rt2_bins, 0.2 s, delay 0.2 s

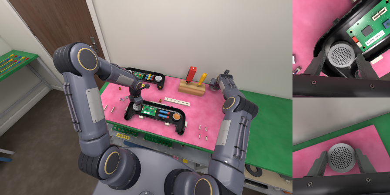R 805 -339 41, 55 -15 -82, -26 -97 0, 57. L 442 209 61, 0 1 -100, -71 -70 0, 65. Base. Camera 46 21 716, 58 17 -80, 29 -96 0

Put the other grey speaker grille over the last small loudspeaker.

0 97 131 134 128 127 151 148 133 148 129 129 129 101 188 128 128 128
